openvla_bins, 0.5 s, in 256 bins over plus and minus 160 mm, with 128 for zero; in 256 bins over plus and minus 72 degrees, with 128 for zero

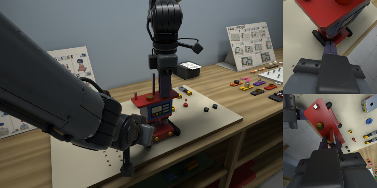R 71 -10 535, 4 88 47, -8 -47 88, 20. L 16 125 536, 33 25 91, 92 15 -37, 3. Base. Camera 430, -4 -88 -47

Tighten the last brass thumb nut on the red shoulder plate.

128 128 127 132 217 176 27 128 129 128 128 128 128 17 128 128 128
